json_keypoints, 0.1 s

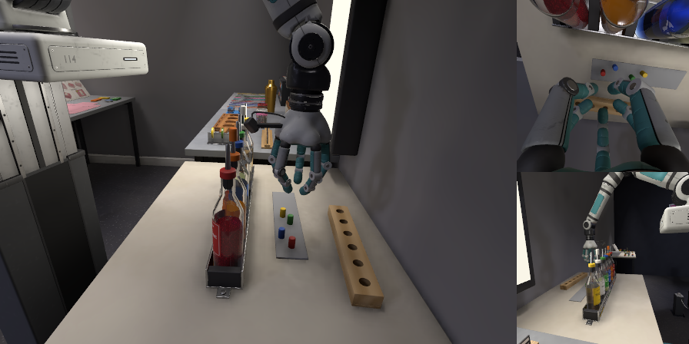R 612 -13 167, 0 0 -100, 59 81 0, 35, tips 0 -26 147, 25 -8 146, 15 21 147, -15 21 147, -24 -8 146. Base. Camera 625 -525 401, -17 91 -39, 98 20 4
{"arm": {"points": [612.4, -13.5, 287.0, 595.7, -35.5, 167.1, 628.1, 9.0, 167.0], "thumb": [0.0, -25.6, 146.6], "index": [24.6, -7.9, 146.4], "middle": [15.0, 20.7, 146.6], "ring": [-14.9, 20.7, 146.5], "little": [-24.4, -8.1, 146.5]}, "base": [0.0, 0.0, 0.000]}

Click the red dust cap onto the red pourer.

{"arm": {"points": [614.7, -12.9, 235.0, 601.2, -36.9, 115.0, 628.8, 10.8, 115.0], "thumb": [0.0, -25.7, 146.6], "index": [24.9, -7.8, 146.5], "middle": [15.1, 20.5, 146.5], "ring": [-15.0, 20.7, 146.5], "little": [-24.5, -8.1, 146.4]}}
